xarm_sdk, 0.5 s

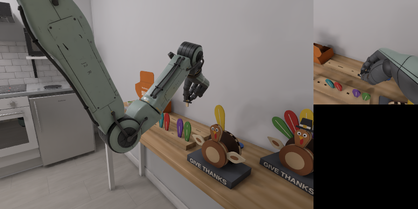R 639 3 236, 13 44 -89, 97 -23 2, 2, tips 20 46 149, 31 68 150, 8 66 150, -13 51 67. Base. Camera -39 -408 429, 71 64 -28, 67 -74 0
arm.set_servo_cartesian([639.5, 2.8, 236.5, 178.5, -27.1, 77.4])
arm.set_gripper_position(11)
arm.move_thumb(19.7, 46.3, 148.8)
arm.move_index(31.0, 67.6, 149.8)
arm.move_middle(8.0, 66.4, 149.8)
arm.move_ring(-13.3, 51.0, 67.0)
base.move(0.0, 0.0, 0.0)

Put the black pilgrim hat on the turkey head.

arm.set_servo_cartesian([576.2, -102.4, 267.1, 178.6, -26.0, 77.6])
arm.set_gripper_position(0)
arm.move_thumb(20.5, 56.7, 145.7)
arm.move_index(29.5, 63.4, 148.0)
arm.move_middle(7.9, 61.5, 148.1)
arm.move_ring(-13.3, 51.1, 66.9)
